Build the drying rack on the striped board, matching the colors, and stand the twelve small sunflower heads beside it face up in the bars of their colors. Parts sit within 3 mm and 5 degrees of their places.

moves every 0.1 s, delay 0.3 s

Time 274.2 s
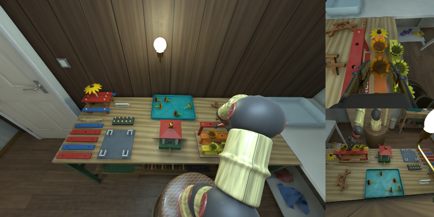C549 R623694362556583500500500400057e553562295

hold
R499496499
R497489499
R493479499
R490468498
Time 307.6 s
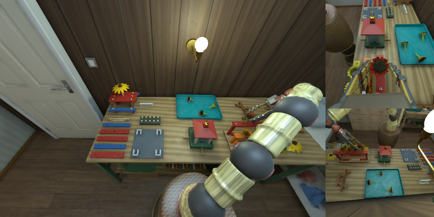C549 R648669382443582500500499600057e608583317

R498503499
R498503499
R498503499
R499504498
R499504498
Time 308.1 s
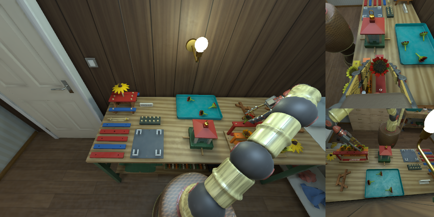C549 R648671382443582500500499600057e608583317

R499504498
R499503499
R500503499
R500504499
R499504498
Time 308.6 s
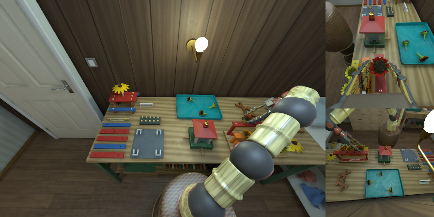C549 R648675382443582500500500600057e609585318

R499503498
R499503498
R499504498
R499504499
R499503499
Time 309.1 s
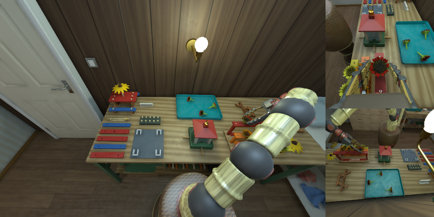C549 R648678382443582500500499600057e609586318

R499503499
R499503498
R500504498
R500504498
R499504499
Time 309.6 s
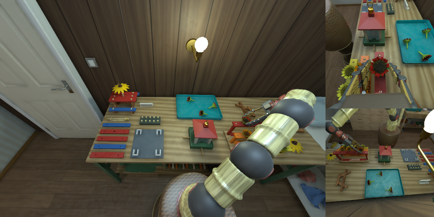C549 R648680382443582500500500600057e609587318

R499504499
R499503498
R499501498
hold
hold
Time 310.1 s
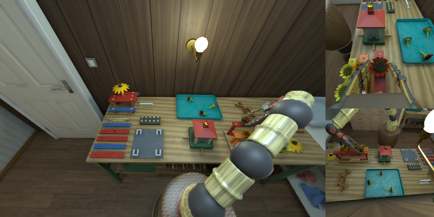C549 R648683382443582500500499600057e610588319

R499499499500500500510
R499499499500500500508
hold
hold
hold
hold
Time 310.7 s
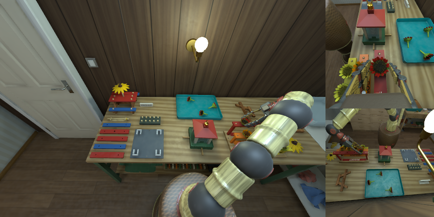C549 R648684382443582500500500600060e610589319

R500493498
R502484498
R505472498500500499503
R509458499
R504458505501500498500
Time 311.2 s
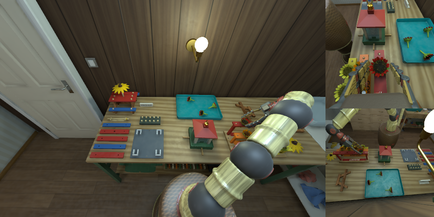C549 R648682382443582500500500600065e610588319

R490475517501500494500
R476497527501500490500
R468515532501500488500
R466526531502500488500
R467530530502500488500
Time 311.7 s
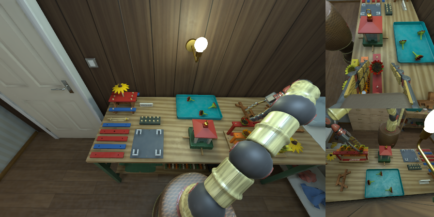C549 R646668389451587501500498600070e603580320

R468529530502500488500
R467528531502500488500
R466526531502500488500
R465525532502500487500
R465523533503500487500
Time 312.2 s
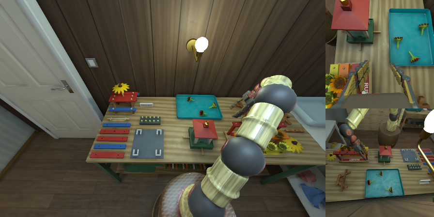C549 R628684406471596503499496600070e589576327

R464521534503499487500
R463519534503499487500
R463518535503499487500
R463516535503499487500
R462514536503499487500
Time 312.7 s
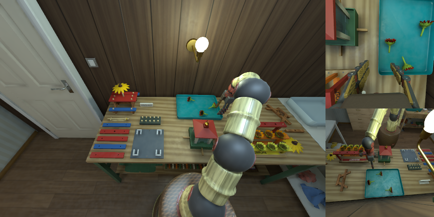C549 R610698424494600507496493600070e574577336

R461512536503499486500
R461510536503499486500
R461508537503499486500
R462506537503499486500
R461504537503499486500
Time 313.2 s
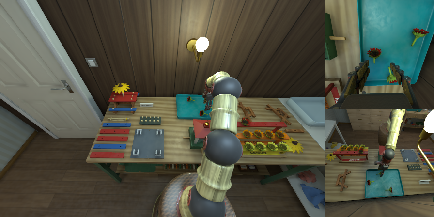C549 R590706444519598511492490599070e557584347

R461502537503499486500
R461500537504498486500
R463500536504498487500
R468501533503498488500
R477504527502499490500
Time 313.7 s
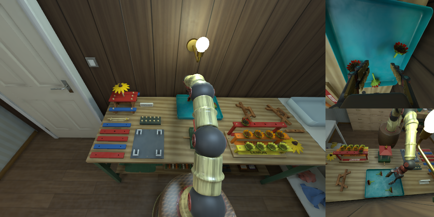C549 R569709464543589516487488598070e539599358

R487507519502499493500
R497508511502499496500
R502507505
R503504501501499499500
hold
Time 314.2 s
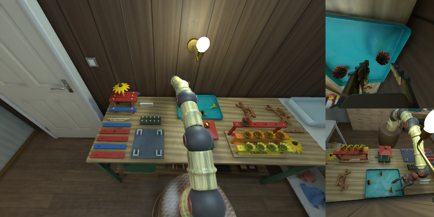C549 R559712477556581520483488598070e529618365

Re498508506
hold
hold
hold
R500498498
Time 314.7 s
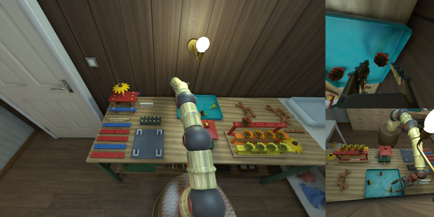C549 R559714479556580521482487598070e529619366

hold
R501498498
hold
hold
hold
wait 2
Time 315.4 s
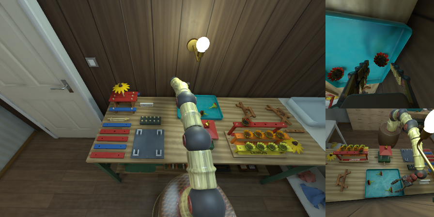C549 R560714479556580521482487598070e529619366

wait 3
R500498498501502501496
R500498499501504502500
R501499500502505503500
R501499500503506504500
R502499500503507504500
R502499500503507504500
R503501500503507503500
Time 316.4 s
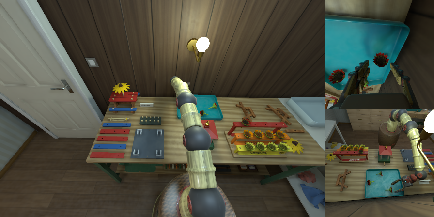C549 R560715479554582519490484598066e530621366

R503501500503507503500
R502501500503507503500
R502501500503507503500
R503502500504506503500
R505504501504506503500
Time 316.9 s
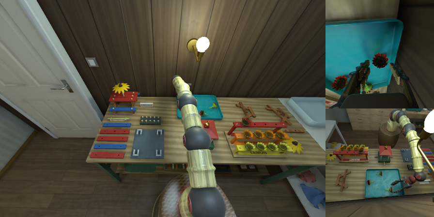C549 R562716481551585516506478597066e532627368

R507509501503505502500
R508513500501503501500
R508512500501501500500
R506508499
R503503498
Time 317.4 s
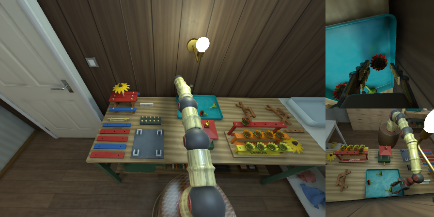C549 R565721482549586515515475596066e534635369

R501499497
R500498496500500500500
R500498496500500500487
R500498496
hold
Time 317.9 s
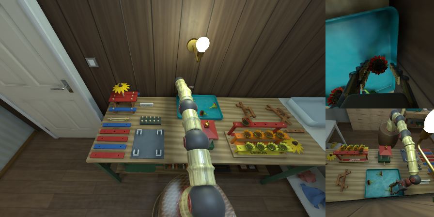C549 R567724483549586515515474595066e535639370

hold
hold
R499498496
hold
hold
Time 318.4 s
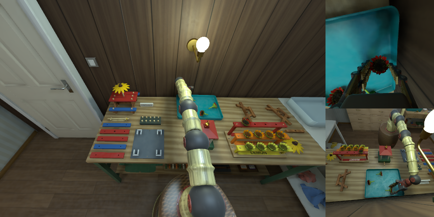C549 R567724483549586515515474595058e535639370

R496489494500500500495
R492479491
R489464487498500498500
R490458481495500497500
R494464481493500496500
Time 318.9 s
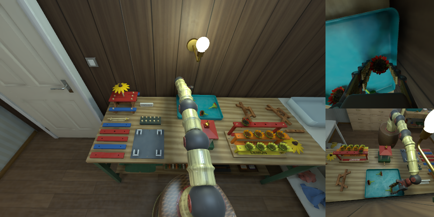C549 R565721482549586516515474595057e534633369

R499476483493501496500
R501488488495501497500
R501491492497500498500
R501493493
R501495494499500499500
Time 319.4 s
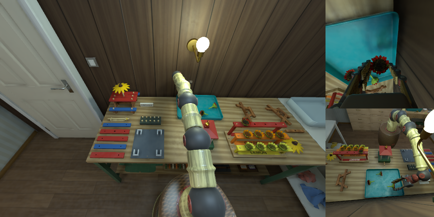C549 R563706476554584508514482597057e532623368

R500496496
hold
hold
hold
hold
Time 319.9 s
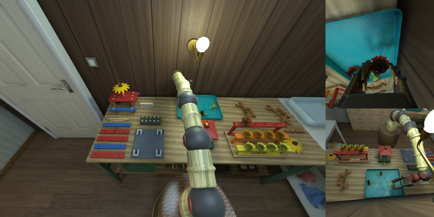C549 R563705475555583506514484598057e531622367

hold
B499498500
B498494500
B495487500
B492479501
B489472501
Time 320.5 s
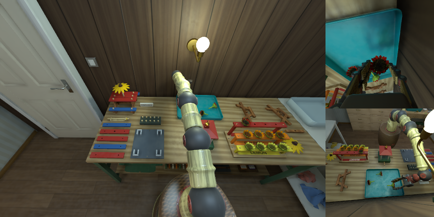C549 R563705475555583506514484598057e532622367

B487466501
B485461500
B483456501
B481452501
B479448501
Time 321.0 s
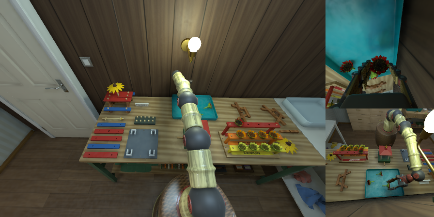C549 R563705474555583506514484598057e532621367

B478445501
B478443501
B478442501
B478443501
B479444501
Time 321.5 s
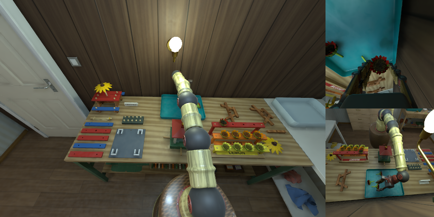C549 R563705475555583506514484598057e528622367

B479446501
B480449501
B481452501
B483456501
B485462501
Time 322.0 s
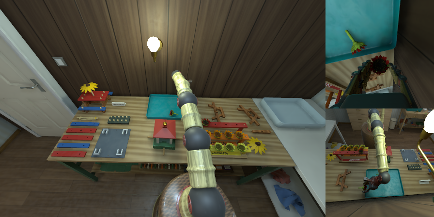C549 R562705474555583506514484598057e528622367

B488468501
B490475500
B493481500
B496488500
hold
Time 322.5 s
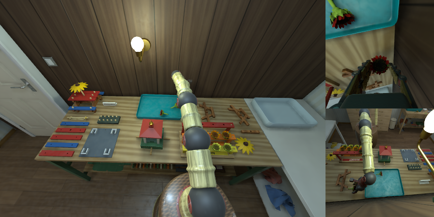C549 R562705475555583506514484598057e530622367

hold
hold
hold
hold
R501495491501500503500
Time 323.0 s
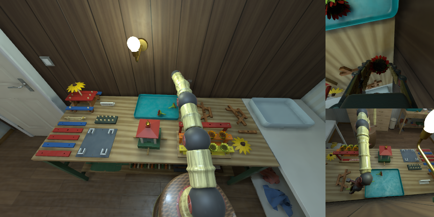C549 R563705474555583506514484598057e531622367

R500492483501499506500
R501485472501499510500
R501483463501499513500
R502481459501498515500
R502482458500498517500
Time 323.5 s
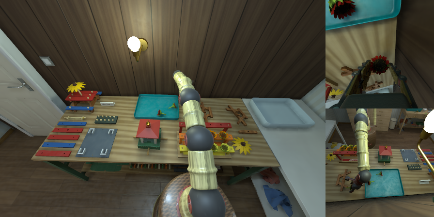C549 R563703468549587508514484598057e534607362

R502483459500498517500
R502483459499498517500
R502482459499498516500
R502481459499498516500
R502482459499497516500
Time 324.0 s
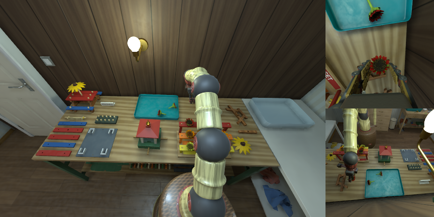C549 R565693445518598511514486598057e544578345

R502482459499497517500
R502482459499497517500
R502482459499496517500
R502481459499496516500
R502481459499496516500
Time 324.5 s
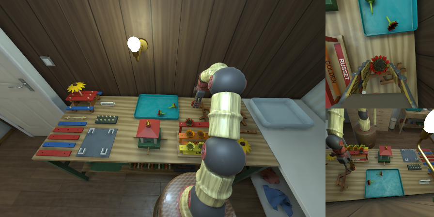C549 R566684424489599511513490599057e553563329

R501482459498496517500
R501482460498496517500
R502481460498496516500
R502481459498495516500
R502482460498495516500
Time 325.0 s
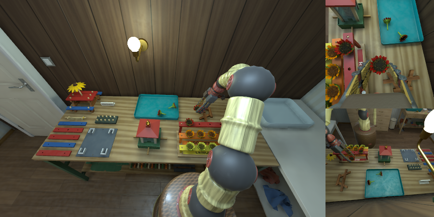C549 R567676405462592508509495599057e560555316

R502484463498496515500
R502488470499496512500
R501494477499496510500
R500499484499498507500
R500502490499499504500
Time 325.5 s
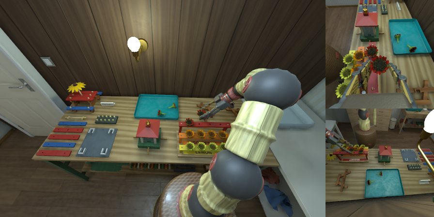C549 R568668386439580504504498600057e566553309

R500502494499499502500
R499501497
hold
hold
R500498498
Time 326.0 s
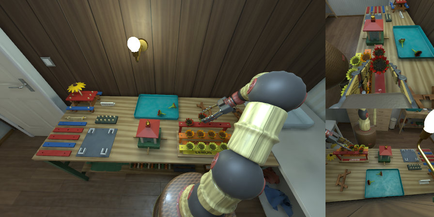C549 R568670381433575501501500600057e569555309

hold
hold
hold
hold
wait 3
R499500498
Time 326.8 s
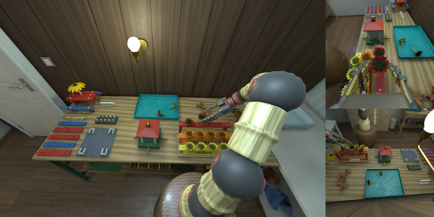C549 R569670381434575501501500600057e569555309

R498501498
R497502498
R497503498
R498503498499500500500
R498503498
R499503498
R499503498
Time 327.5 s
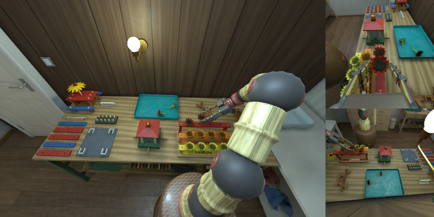C549 R568672381434575500501500600057e569555310

R499504499
R499504499
R500504499
R500504498
R499504498
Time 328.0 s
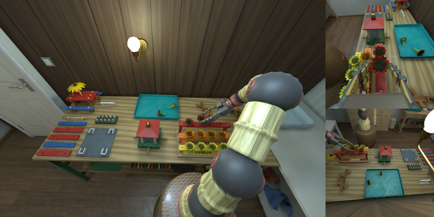C549 R567674381434575500501501600057e570557311

R499503499
R499503499
R500504499
R500504499
R500504499
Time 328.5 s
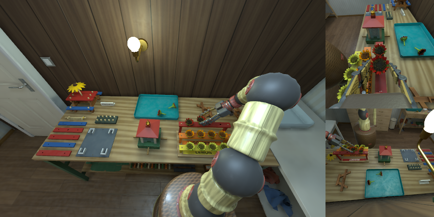C549 R567677381434575500501501600057e570558312

R499504498
R499504498
R499504498
R499504499
R499504499
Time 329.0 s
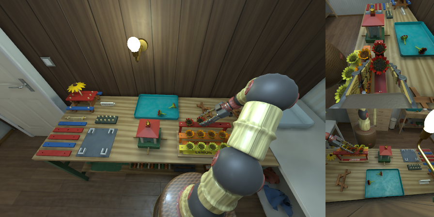C549 R567681381434575500501501600057e571559314

R500503499
R500503498
R499504498
hold
hold
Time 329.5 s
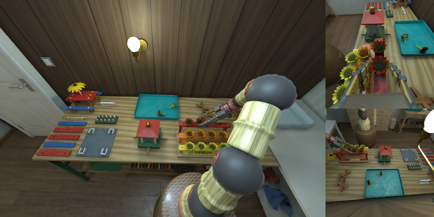C549 R568683381434575500501501600057e572561315

hold
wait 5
R500498499500500499510
R500498499500500499507
hold
hold
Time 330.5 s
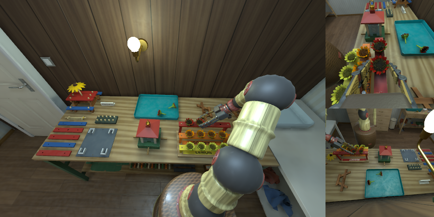C549 R567684381434575500501501600057e572561315

hold
hold
hold
hold
R501495498
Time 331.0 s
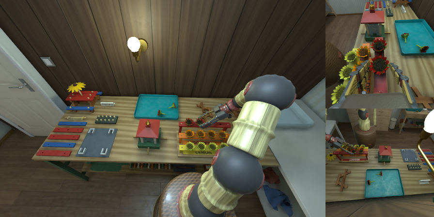C549 R568684381434575500501501600064e572561315

R504487498
R506475501500500499505
R506464505500499498500
R498467514500499495500
R482484526499498490500
R468502534498497488500
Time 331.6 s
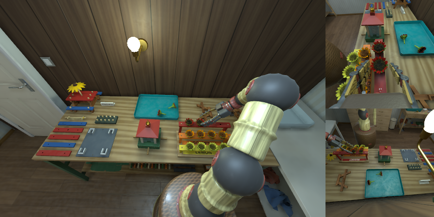C549 R570675382435576500501501600064e570557312

R462511536499497487500
R463513534499498487500
R464513532500498487500
R463514531500498487500
R461514530500498486500
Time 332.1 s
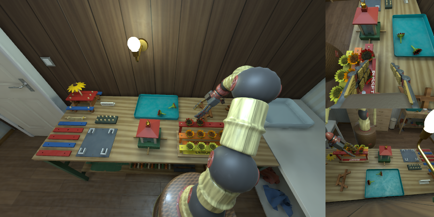C549 R555676399453588495497505600069e558557318

R460514530500498486500
R459514529500498486500
R459516526500498485500
R458516524500497485500
R457515523500497485500
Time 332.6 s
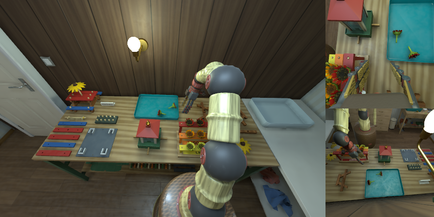C549 R535684416478597491494507600069e543563331

R457516522500498484500
R456517519501498484500
R456517517501498484500
R456516515501498484500
R456516513501498484500
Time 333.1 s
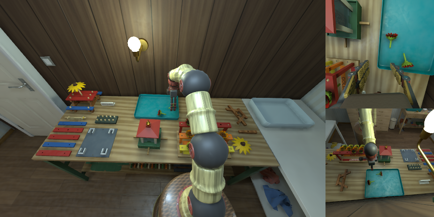C549 R510695429510599490492511599069e523575342

R458517510501498484500
R461517509501498485500
R467517507501498487500
R477518504501499490500
R489517501501500493500
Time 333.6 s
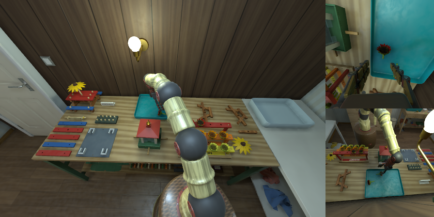C549 R489703435537592491492513599069e501597351

R498513499501500496500
R503508499
R504504498500499500500
R503501499
hold
